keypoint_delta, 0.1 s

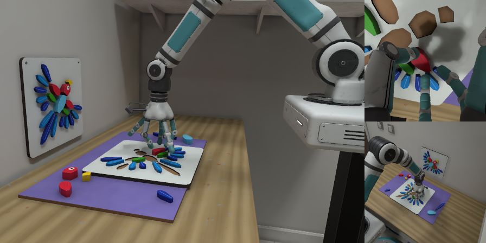R -72 295 913, 0 100 0, 71 0 71, 41, tips 0 -28 146, 112 -36 130, 17 23 147, -17 23 147, -111 -36 131. Base. Camera 350, 1 23 97, 100 -5 0

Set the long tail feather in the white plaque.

R497495544509500505492500497t500504500i500500500m497496500r502496500l499500499 B500500500
